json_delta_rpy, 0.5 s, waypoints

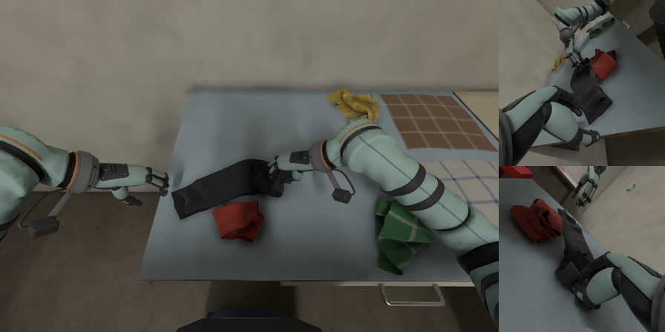R 484 -78 141, 5 11 -99, 35 93 12, 3, tips 13 36 100, 17 51 104, 3 52 103. L 417 203 189, 3 -5 -100, -47 88 -6, 38, tips 13 -14 105, 17 -64 105, 4 -65 106. Base. Head 0 38. Camera 226 1 567, 58 0 -82, 0 -100 0

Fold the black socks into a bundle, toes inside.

{"right": {"position": {"x": 2.0, "y": 3.5, "z": -3.1}, "rotation": {"roll": -0.5, "pitch": 0.1, "yaw": -0.1}, "grip": 0.00, "thumb": {"thumb_x": 2.7, "thumb_y": 19.4, "thumb_z": -9.3}, "index": {"index_x": -0.4, "index_y": -18.5, "index_z": -6.7}, "middle": {"middle_x": 1.0, "middle_y": -9.1, "middle_z": -2.1}}, "left": {"position": {"x": 0.7, "y": -0.1, "z": -0.3}, "thumb": {"thumb_x": 0.0, "thumb_y": 0.5, "thumb_z": 0.1}, "index": {"index_x": 0.5, "index_y": -0.2, "index_z": 0.1}, "middle": {"middle_x": 0.0, "middle_y": 0.2, "middle_z": 0.0}}, "base": {"forward": -0.1, "left": 0.0, "turn_left": 0.0}, "head": {"pan": 0.1, "tilt": 0.0}}
